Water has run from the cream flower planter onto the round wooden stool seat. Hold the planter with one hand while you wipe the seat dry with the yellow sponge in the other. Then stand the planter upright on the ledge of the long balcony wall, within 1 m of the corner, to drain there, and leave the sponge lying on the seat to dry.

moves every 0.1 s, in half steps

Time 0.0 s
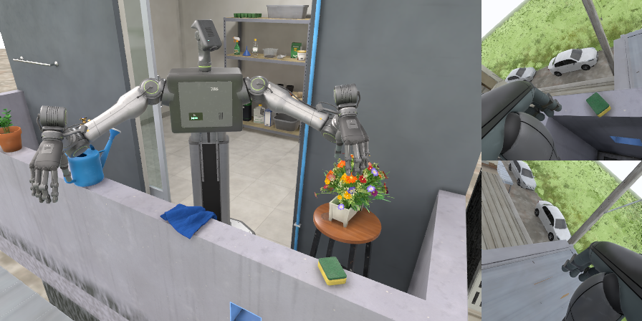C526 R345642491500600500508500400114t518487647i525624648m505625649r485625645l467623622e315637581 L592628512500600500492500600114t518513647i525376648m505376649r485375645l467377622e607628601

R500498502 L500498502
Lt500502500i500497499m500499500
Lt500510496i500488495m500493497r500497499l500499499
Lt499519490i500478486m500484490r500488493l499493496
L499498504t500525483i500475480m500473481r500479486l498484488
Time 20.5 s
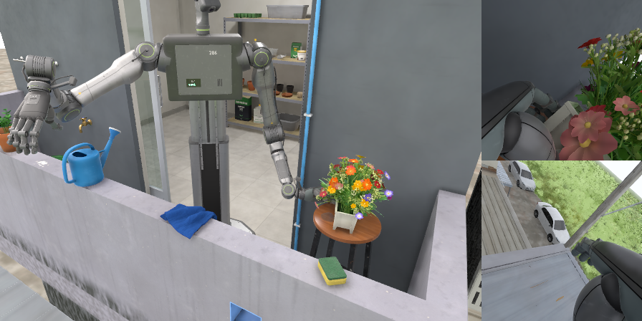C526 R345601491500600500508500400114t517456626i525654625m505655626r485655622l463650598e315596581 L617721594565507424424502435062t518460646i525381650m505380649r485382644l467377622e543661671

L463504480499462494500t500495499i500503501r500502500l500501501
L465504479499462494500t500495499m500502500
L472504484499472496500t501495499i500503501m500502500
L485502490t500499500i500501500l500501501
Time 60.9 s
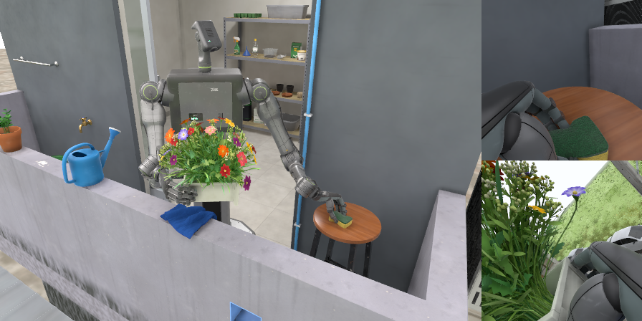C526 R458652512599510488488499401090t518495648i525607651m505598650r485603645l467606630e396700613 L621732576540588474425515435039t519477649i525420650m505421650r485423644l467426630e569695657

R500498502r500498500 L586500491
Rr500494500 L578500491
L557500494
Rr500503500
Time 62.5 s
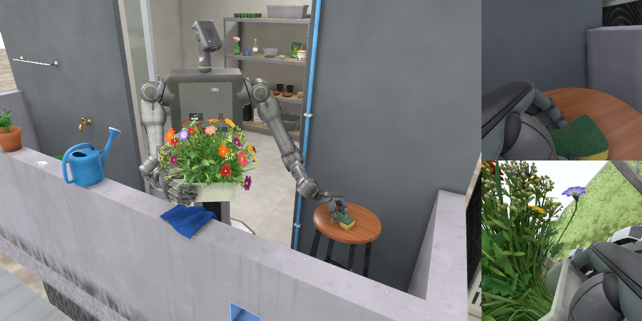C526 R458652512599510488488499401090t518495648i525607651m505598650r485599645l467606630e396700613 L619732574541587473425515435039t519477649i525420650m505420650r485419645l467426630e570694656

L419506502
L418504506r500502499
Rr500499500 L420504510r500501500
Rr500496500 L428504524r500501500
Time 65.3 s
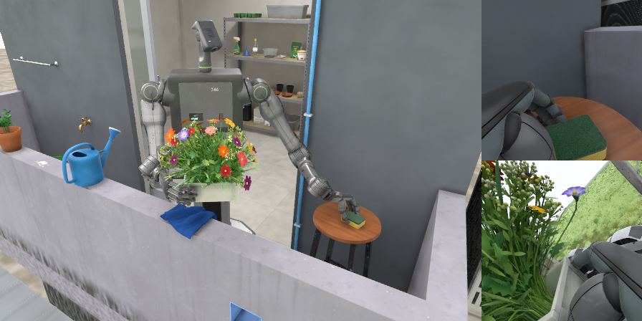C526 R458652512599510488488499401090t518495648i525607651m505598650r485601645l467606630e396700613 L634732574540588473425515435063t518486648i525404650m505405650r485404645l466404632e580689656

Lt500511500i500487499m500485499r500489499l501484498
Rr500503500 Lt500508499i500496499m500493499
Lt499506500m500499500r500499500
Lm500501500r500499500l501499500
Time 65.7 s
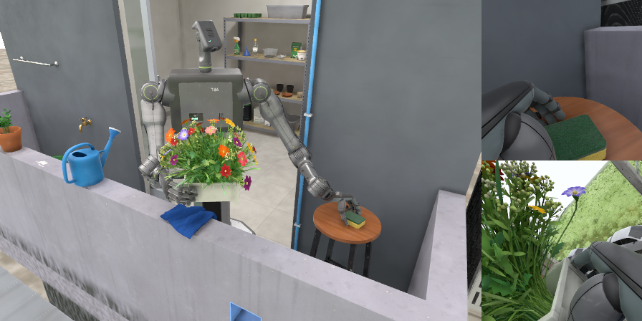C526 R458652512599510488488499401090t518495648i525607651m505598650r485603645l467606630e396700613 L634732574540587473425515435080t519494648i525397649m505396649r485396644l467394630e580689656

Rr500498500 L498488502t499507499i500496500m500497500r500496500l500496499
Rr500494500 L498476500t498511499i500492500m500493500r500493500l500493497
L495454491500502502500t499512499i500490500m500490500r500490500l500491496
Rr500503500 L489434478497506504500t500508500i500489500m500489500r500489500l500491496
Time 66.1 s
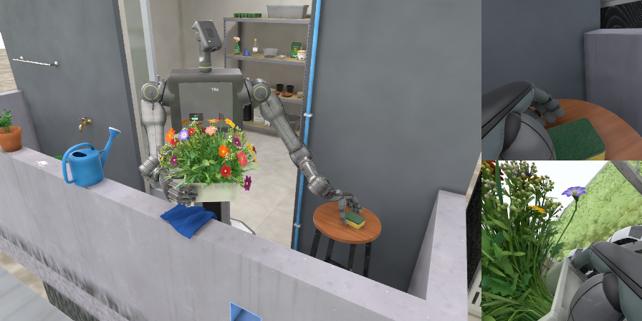C526 R458652512599510488488499401090t518495648i525607651m505598650r485599645l467606630e396700613 L633728574540588473425514436100t517505647i525387649m505388649r485387645l467386627e581688656

L477428452496516512500t501507501i500493501m500489500r500490500l500492497
L461434425495526518500t501507500i500493500m500489500r500491500l499492496
Rr500498500 L445450405492534523500t500508497i500490497m500489498r500489498l500493496
Rr500494500 L437462394492538527500t500510496i500488495m500489496r500488496l500491495
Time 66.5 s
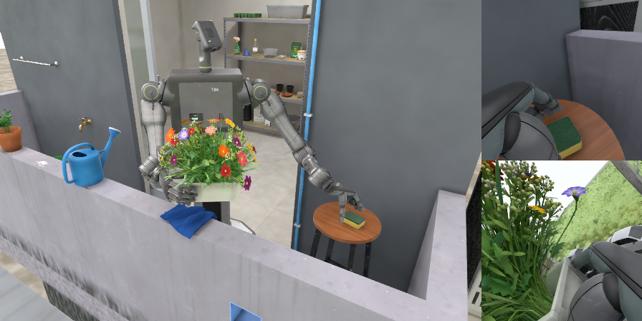C526 R458652512599510488488499401090t518495648i525607651m505598650r485602645l467606630e396700613 L627719562527590466416505446114t518515646i525376648m505374648r485374644l467378623e585685651

L430470388490540527500t500511494i500487493m500489494r500489494l501492495
Rr500503500 L426472388488542527500t500512493i500488492m500489492r500489493l500490492
L421472391486542524500t503509494i500491494m500492494r500492494
L419470393486542524500t499506496l499495496
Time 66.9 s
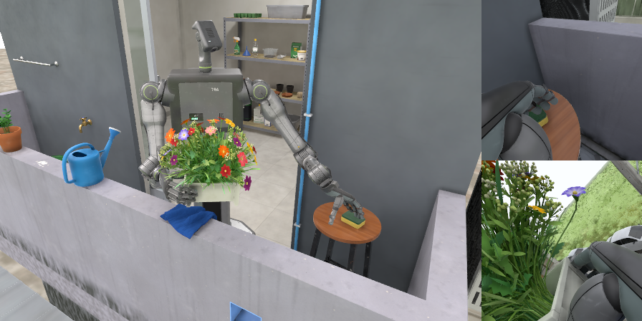C526 R458652512599510488488499401090t518495648i525607651m505598650r485602645l467606630e396700613 L615715544506590457407490466114t520528639i525362639m505361640r485361636l468369617e585684643

Rr500498500 L414466396485542522500t499501498l499496497
Rr500494500 L412462398483542522500l499496497
L410458400481542519500l499495496
Rr500503500 L409456404481542519500
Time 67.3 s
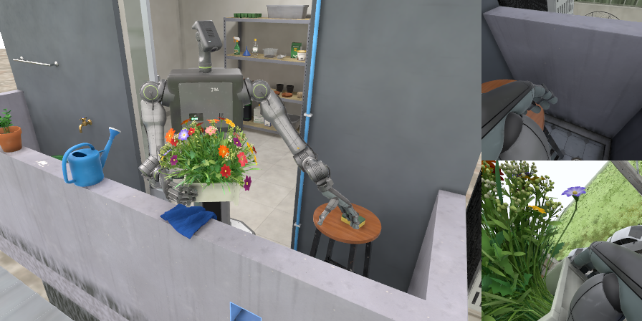C526 R458652512599510488488499401090t518495648i525607651m505598650r485599645l467606630e396700613 L600709527485586450403477489114t518528638i525361639m505360640r485360635l467365613e583683635

L407452407479542519500
L404448413479542519500
Rr500498500 L401442418477542517500
Rr500495500 L400438422475540517500
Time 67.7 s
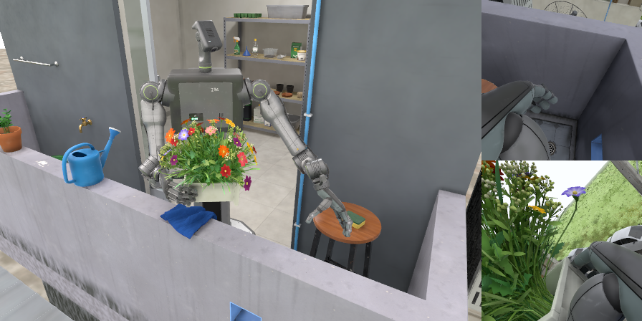C526 R458652512599510488488499401090t518495648i525607651m505598650r485602645l467606630e396700613 L585701512466578447406468514114t518528638i525361639m505360640r485360635l467363612e581682627

L399434428473540516500
Rr500503500 L399430432471538516500
L398428440471538516500
L399426446469538516500
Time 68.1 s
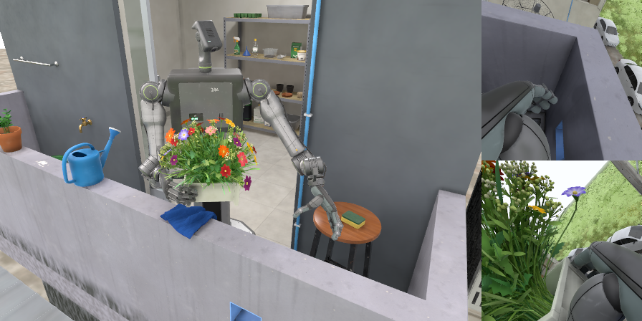C526 R458652512599510488488499401090t518495648i525607651m505598650r485603645l467606630e396700613 L568690501448566446415464538114t518528638i525361639m505360640r485360635l467363612e579681621

Rr500497500 L399424457467536515500
Rr500494500 L402426467465536515500
L402426481465534515500
Rr500503500 L403430498463532515500
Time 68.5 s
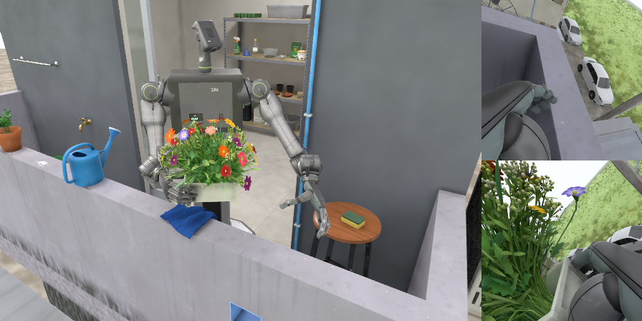C526 R458652512599510488488499401090t518495648i525607651m505598650r485599645l467606630e396700613 L552679496433552447427467560114t518528638i525361639m505360640r485360635l467363612e576681618

L406438520463530517500
L409448543463530517500
Rr500499500 L415460570463530519500
Rr500496500 L420472591465530519500
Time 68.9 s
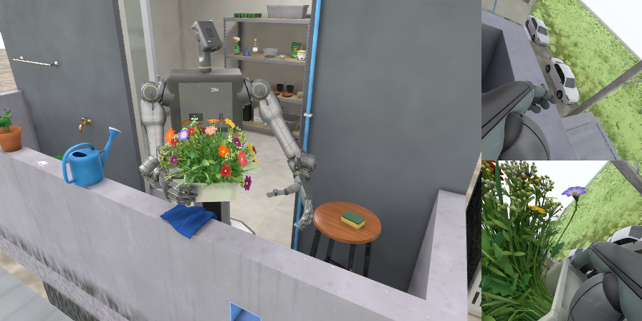C526 R458652512599510488488499401090t518495648i525607651m505598650r485602645l467606630e396700613 L537670502421535450441475577114t518528638i525361639m505360640r485360635l467363612e574685623

L427478596467532519500
Rr500502500 L434476587469534518500
L442468564469536518500
L447460543467536517500
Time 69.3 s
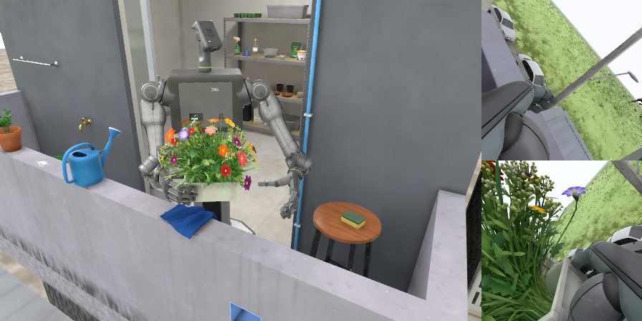C526 R458652512599510488488499401090t518495648i525607651m505598650r485602645l467606630e396700613 L526665515410520461458485589114t518528638i525361639m505360640r485360635l467363612e573690636

Rr500498500 L442454520469532516500
Rr500496500 L438454507472526514500
L437460499480518511500
Rr500503500 L446474498487510506500
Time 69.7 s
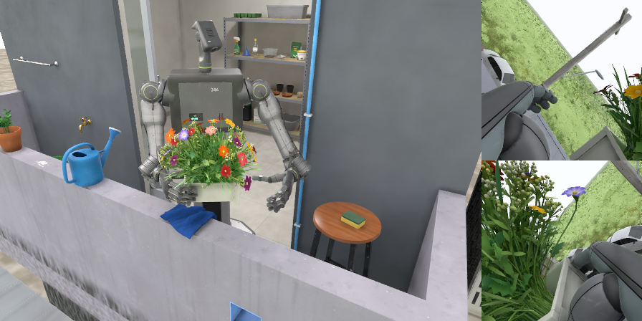C526 R458652512599510488488499401090t518495648i525607651m505598650r485599645l467606630e396700613 L517658517404508472471496596114t518528638i525361639m505360640r485360635l467363612e570691634

L464486499
hold
Rr500497499 L492496501
Rr500495499
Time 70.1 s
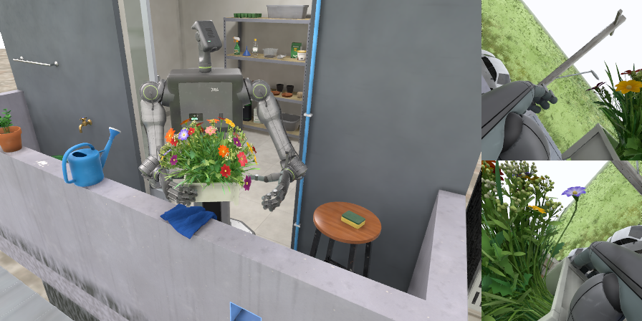C526 R458652512599510488488499401090t518495648i525607651m505598650r485601645l467606630e396700613 L514657516404507473472497596114t518528638i525361639m505360640r485360635l467363612e566693633

hold
Rr500503500
hold
hold
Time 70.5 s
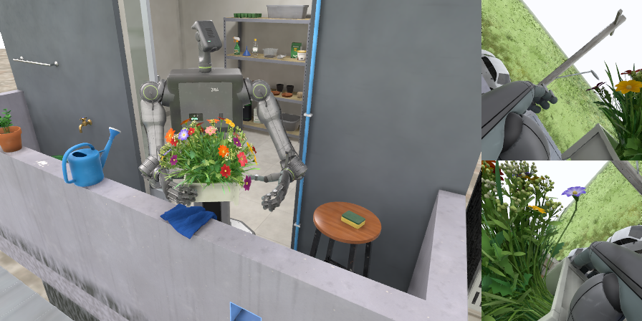C526 R458652512599510488488499401090t518495648i525607651m505598650r485602644l467606630e396700613 L514657516404507473472497596114t518528638i525361639m505360640r485360635l467363612e566693633

L482490501
Rr500497500 L465482501
L444472498
L430470498498500500500
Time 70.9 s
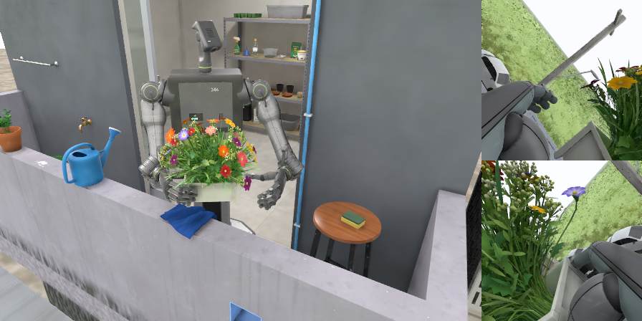C526 R458652512599510488488499401090t518495648i525607651m505598650r485600644l467606630e396700613 L509655516404507473472497596114t518528638i525361639m505360640r485360635l467363612e562694631

Rr500503500 L418476496
L416484495
L418490496
Rr500498500 L426494497
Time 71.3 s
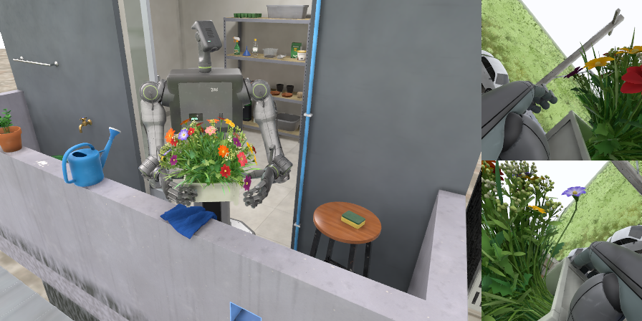C526 R458652512599510488488499401090t518495648i525607651m505598650r485603644l467606630e396700613 L496653515404507472472498596114t518528638i525361639m505360640r485360635l467363612e548697626

Rr500495500 L436496498
L450498499
Rr500502500 L465498501
hold
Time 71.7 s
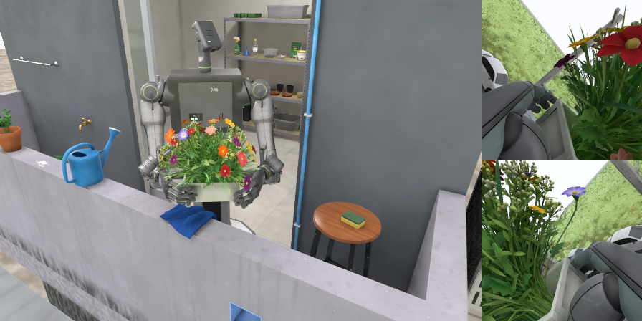C526 R458652512599510488488499401090t518495648i525607651m505598650r485601644l467606630e396700613 L488652514404507472472498596114t518528638i525361639m505360640r485360635l467363612e537699625

hold
Lt500499501i500501501m500501501r500501501l500503502
Rr500498500 Lt500495503i500505503m500505503r500504503l500506505
hold
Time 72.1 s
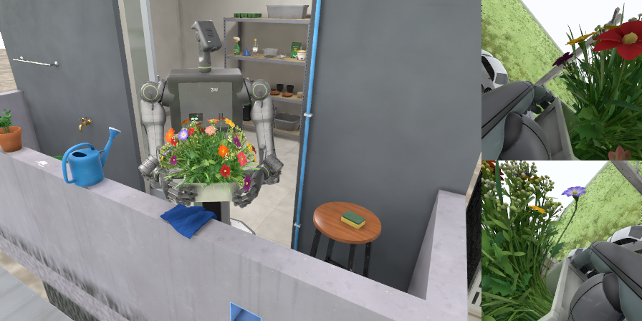C526 R458652512599510488488499401090t518495648i525607651m505598650r485602644l467606630e396700613 L488652514404507473472498596114t518525640i525364641m505363641r485362637l467367615e536699625

Li500505503m500505503r500504503l500504503
Rr500502500 Lt500498501i500503503m500504503r500504503l500505503
Li500503503m500504503r500504503l500504503
Lt500499501i500504503m500504503r500505503l500505503
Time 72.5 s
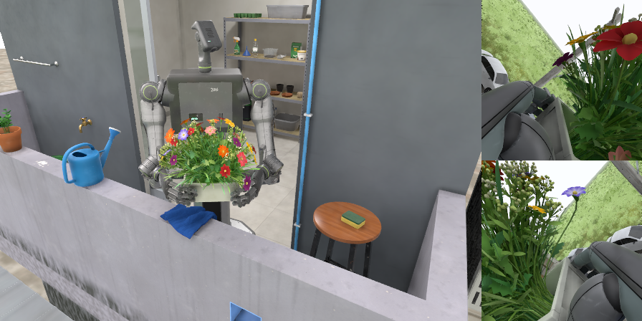C526 R458652512599510488488499401090t518495648i525607651m505598650r485603644l467606630e396700613 L488652514404507473472498596114t518522641i525368644m505368645r485367640l467372619e536699625

Rr500498500 Lt500497502i500507504m500504503r500505503l500505503
Rr500496500 Lt500496503i500507504m500505503r500505503l500505503
Lt500495503i500508503m500505503r500505503
Rr500502500 Lt500495503i500507502m500506502r500505502
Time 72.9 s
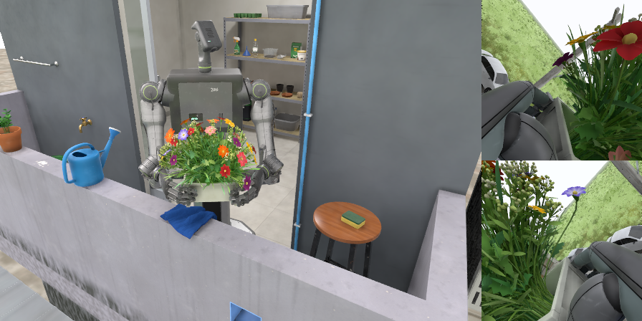C526 R458652512599510488488499401090t518495648i525607651m505598650r485600644l467606630e396700613 L488652514404507473472498596114t517518645i525377649m505374649r485373644l467378623e536699625

Lt500495503i500504501m500505501r500505501l500501501
Lt501500500i500503501m500505500r500505500
Rr500500501 Li500505500m500504500r500505500l500501501
Rr500497500 Li500505500m500505500r500505500l500502501
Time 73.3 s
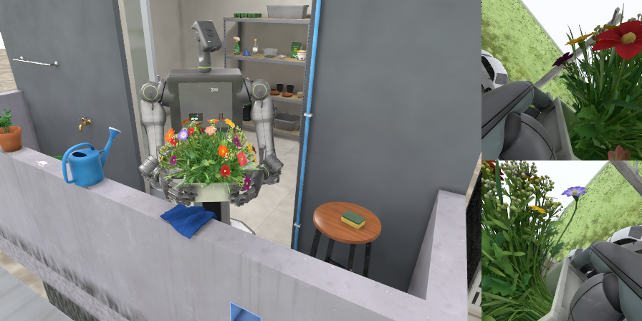C526 R458652512599510487487499401090t518495648i525607651m505598650r485602645l467606630e396700613 L488652514404507472472498596114t518517645i525383650m505380649r485380645l467379623e536699625

Lm500505500r500505500l500503502
Li500504500m500505500r500505500l500501500
Rr500503500 Li500505500m500505500r500505500
Lm500505500r500505500l500501501
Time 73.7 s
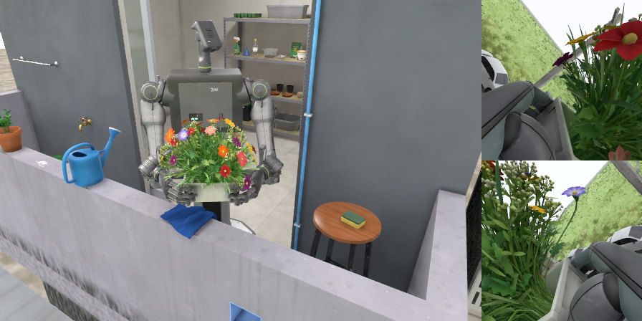C526 R458652512599510488488499401090t518495648i525607651m505598650r485601644l467606630e396700613 L488652514404507473472498596112t518517645i525389649m505387649r485386645l468384626e536699625

Li500504500m500505500r500505500l499502501
Rr500498500 Li500504500m500505500r500505500l499504502
Rr500495500 Li500504500m500505500r500505500l500502501
Li500504500m500505500r500505500l500502501
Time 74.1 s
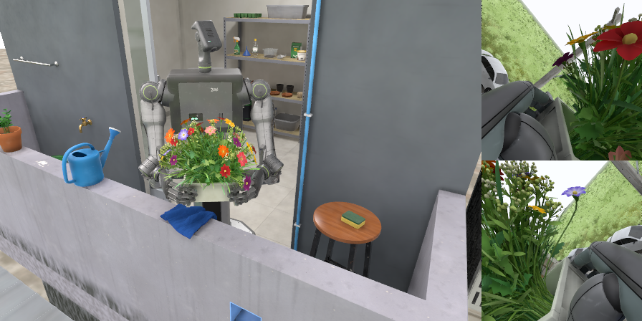C526 R458652512599510488488499401090t518495648i525607651m505598650r485600644l467606630e396700613 L488652514404507473472498596106t518517645i525393649m505393649r485393645l467386627e536699624

Rr500502500 Li500505500m500505500r500505500l500503501
Lm500505500r500505500l500504502
Li500505500m500505500r500505500
Li500505500m500505500r500505500l500503501
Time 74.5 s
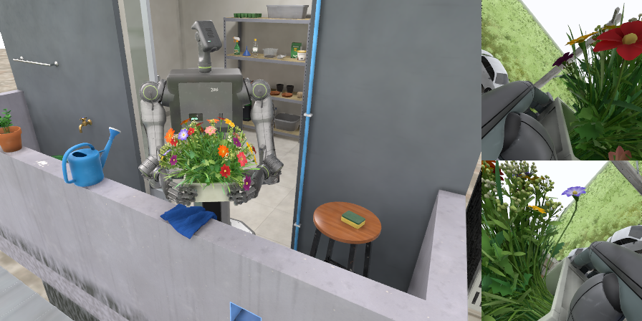C526 R458652512599510488488499401090t518495648i525607651m505598650r485602644l467606630e396700613 L488652514404507473472498596101t518517645i525399649m505399649r485399645l467390629e536699624

Rr500498500 Li500505500m500505500r500505500l500506502
Li500505500m500505500r500505500l500508501
Li500505500m500505500r500505500l500507501
Rr500502500 Li501500500m500505500r500505500l500499500
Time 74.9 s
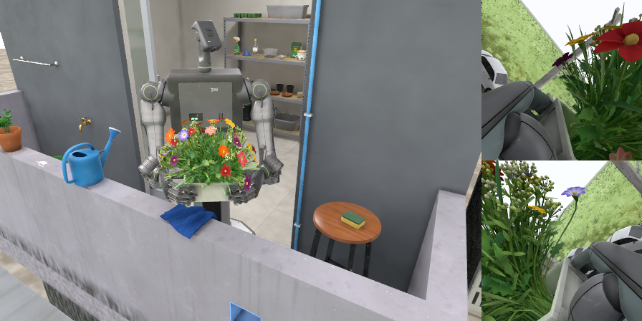C526 R458652512599510488488499401090t518495648i525607651m505598650r485601645l467606630e396700613 L488652514404507473472498596096t518518645i525404649m505404649r485404645l467398630e536699624

Lt500491503i500503500m500502500r500505500l499500500
Lt500474506i500511499m500505499r500502500l500501500
Rr500498500 Lt500458505i499520497m500509498r500504499l500501500
Lt501456503i499524496m500513497r500507499l500502500
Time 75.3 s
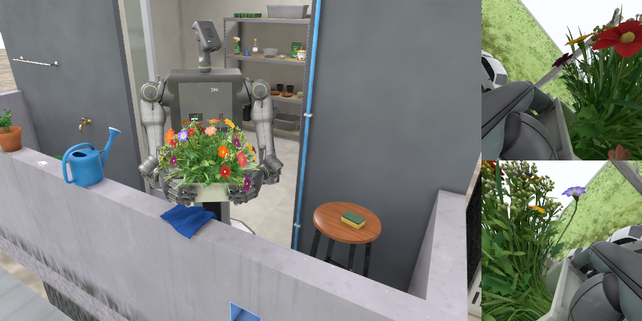C526 R458652512599510488487500401090t519495648i524607651m505598650r485602645l467606630e396700613 L488652514404507472472498596086t518507648i525403649m505404650r485404645l467396630e535699625

L500498502t500462501m500514496l500504501
Rr500502500 Ll500504501
Li500525496l500503501
Lm501513497r501508499
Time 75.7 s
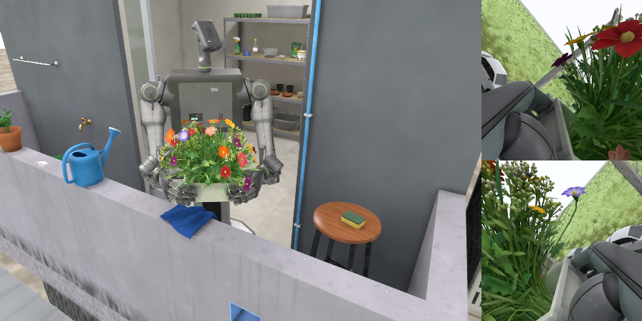C526 R458652512599510488488500401090t519495648i524607651m505598650r485602645l467606630e396700613 L488652514404507472472498596085t519507648i525404649m504405649r485405645l467398630e536699625

Rr500498500
Rr500496500
Rt497532501i501493501m500491499r500497500l499495501
Rt499511501i500498500m500497500r500501500l500498500
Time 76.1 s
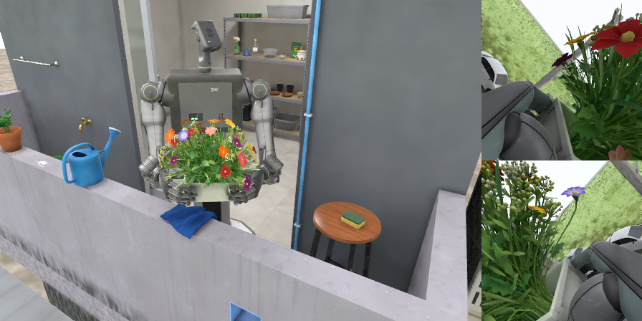C526 R458652512599510488488500401090t519495648i524608651m505598650r485600645l467606630e396700613 L488652514404507472472498596085t519507647i525404649m505405649r485405645l467398630e536699625

Rt500499500i500501500m500501500r500503500l500501500
Rr500504500
Ri500501500m500501500r500503500l499502500
Rt500501501m500501500r500503500
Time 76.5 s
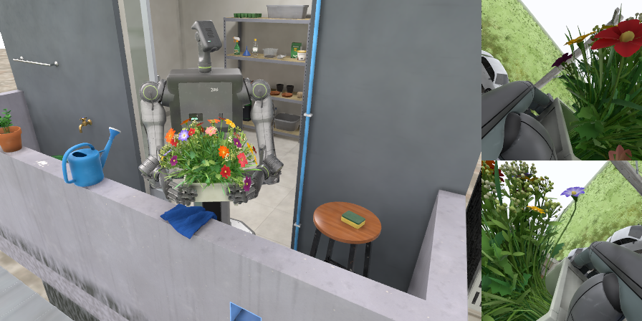C526 R458652512599510487487499401095t519492648i524609651m505599650r485604645l467608629e396700613 L488652514404507472472498596085t519508647i525405649m505405649r485405645l467398630e536699625

Rt500499500i500503501m500503500r500504500l499503499
Rt499495499i500505501m500508500r500509500l499508497 Lt499463502
Rt499491496i501515496m500514499r500513500l499514493
Rt499487494i501515494m500518499r500518499l500514493
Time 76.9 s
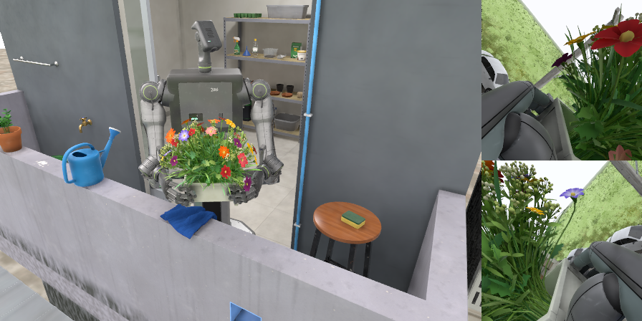C526 R457652512599510487487499401114t519484646i524620650m505610650r485615645l467617626e396700613 L488653514404507472472498596085t519508647i525405649m505405649r485405645l467398630e536699625

Rt498485491i501522489m500520498r500517497l500513492
Rt499490494i501523487m500518496r500514496l500510494
Rt500498498i500509494m500512496l499507495
Rt501504502i500497501l499504497
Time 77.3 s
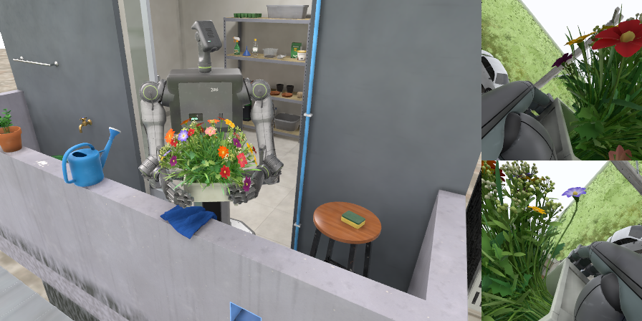C526 R458652512599510488488499401114t518473639i525641639m505631646r485632641l467627620e396700613 L488653514404507473472498596085t519508647i525405649m505405649r485405645l467398630e536699624

Rt500505503i500492505l499503498
Rt500504502i500493504
Rt500503501 Lt499464502l499502500
Rt500503501i500497501
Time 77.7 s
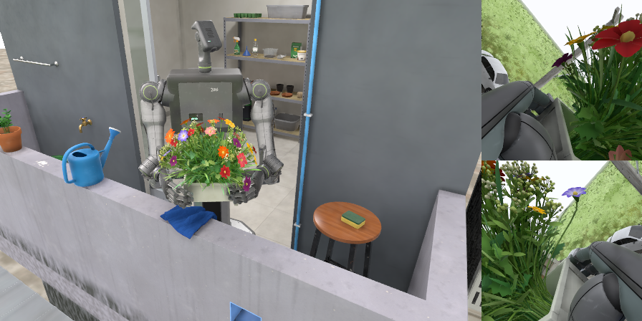C526 R458652512599510488488499401114t518479642i525632644m505632645r485632641l467629619e396700613 L488653514404507473472498596085t519508647i525405649m505405649r485405645l467398630e536699624

hold
Rt500501501l500501499
hold
Ll499503501
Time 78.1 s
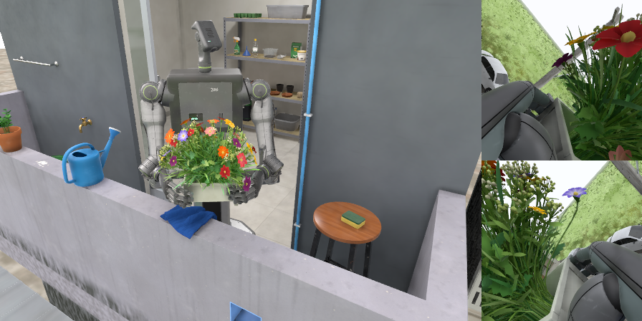C526 R458652512599510488488499401114t518480643i525631644m505632645r485632641l467627620e396700613 L488652514404507473472498596085t518508647i525405649m505405649r485405645l467399630e536699624

Rl499503498
Rl499504497
hold
R497498504 L502496502t498465502m500512498l499502500
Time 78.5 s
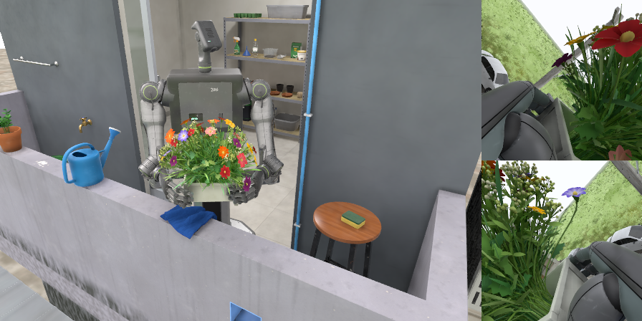C526 R458652512599510488488499401114t518481643i525631644m505632645r485632641l467627619e396700613 L488652514404507473472498596085t518508647i525405649m505405649r485405645l467399630e536699624

R484502502l500502499 L518496505
R469508505 L538496506
R452518523l499503498 L558498507
R445526546l500501499 L568500506500502500500l499503500
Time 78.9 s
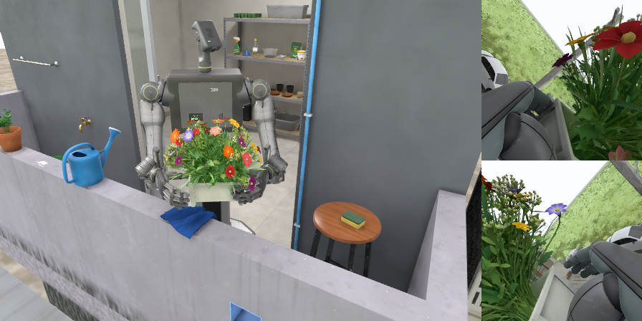C526 R453654513599510488488499401114t518481643i525631644m505632645r485632641l467630618e392700614 L494652514404507473472498596085t518508647i525405649m504405649r485405645l467399630e542698625

R448532575 L573502501500504500500
R457534599 L572508493500510500500
R463536612 L562516477498518500500t499465502r501508499l499504501
R466536616 L548526461498528502500
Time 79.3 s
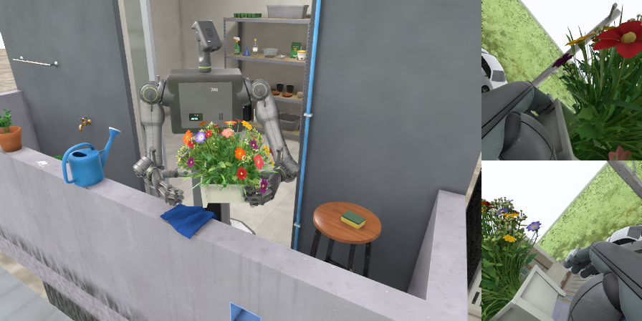C526 R446659528599510487487499401114t518481643i525631644m505632645r485632641l467630618e386704628 L504654513403508479479498598085t518508647i525405649m504406649r485406645l467400630e557694625

R468536617 L530532448498534502500
R469536615 L515536440498538502500
R472532605 L505534438496538499500
R474526591 L499534437496540499500
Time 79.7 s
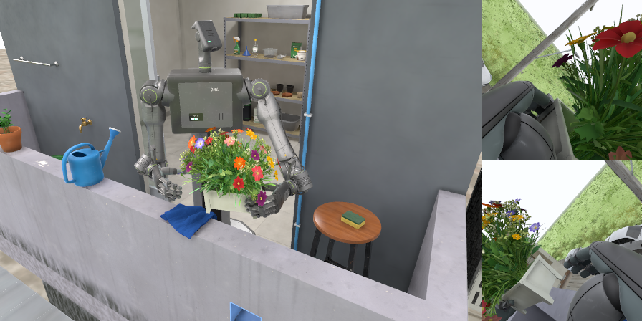C526 R441665545599510487487499401114t518481643i525631644m505632645r485632641l467630618e385706649 L507660504400507499499500600085t518509647i525406649m504406649r485406645l467401630e562687614

R483516562 L497536439496538499500
L495538441496538499500
L494542445498534500500
L493546450498530500500
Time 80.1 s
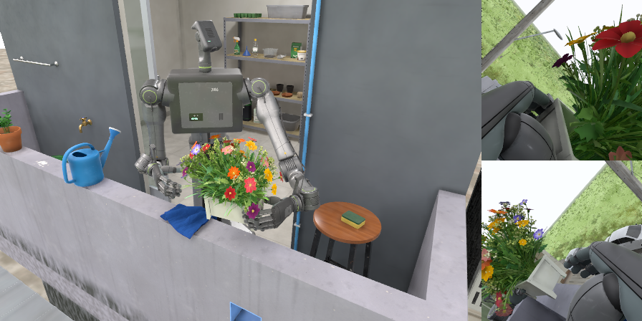C526 R440666551599510487487499401114t518481643i525631644m505632645r485632641l467630618e384706658 L507667496402507520520502598085t518509647i525406649m504406649r485406645l467401630e559678597

L495548463498524500500
R499500504 L497550479498516498500t499466503l499502500
L497542491
L498528500
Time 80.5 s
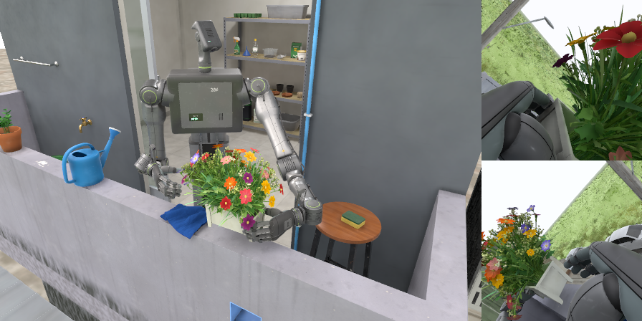C526 R440667551599510488488499401114t518481643i525631644m505632645r485632641l467630618e384706658 L506675492405507529529503596085t518509647i525406649m504406649r485406645l467401630e555670586

Ll499503501
L500502502500500500500
hold
hold
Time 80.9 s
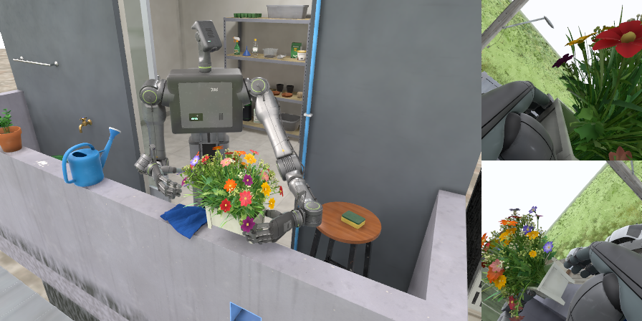C526 R440667551599510488488499401114t518481643i525631644m505632645r485632641l467630618e384706658 L506676492405508529529503596085t518509647i525406649m504406649r485406645l467401630e555669585

Ll498502500
hold
hold
R498498502 Lm501510498l499503501
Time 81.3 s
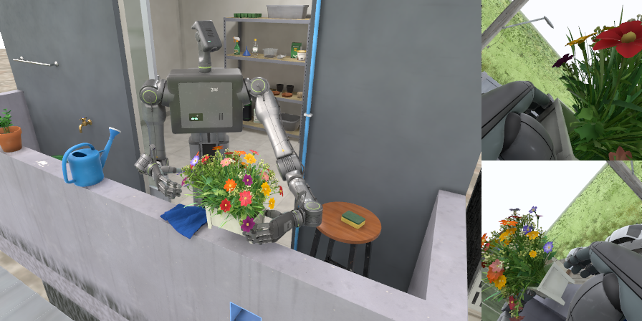C526 R440667551599510488488499401114t518481643i525631644m505632645r485632641l467630618e384706658 L506676492405508529529503596085t518509647i525406649m504406649r485406645l467401630e555669585

L498498502
hold
hold
hold
